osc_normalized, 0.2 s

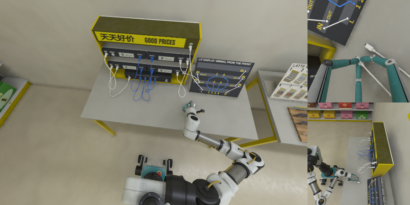R 641 -224 34, 77 -9 -63, -62 6 -78, 5, tips 0 -4 198, 10 5 198, -10 5 199. Base. Camera 146 0 960, 45 7 -89, 14 -99 -1

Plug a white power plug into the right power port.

[-0.074, 0.236, 0.026, -0.093, -0.014, 0.040, 0.90, 0.000, 0.000, 0.000, 0.000, 0.000, 0.000, 0.000, 0.000, 0.000, 0.000, 0.000, 0.000]
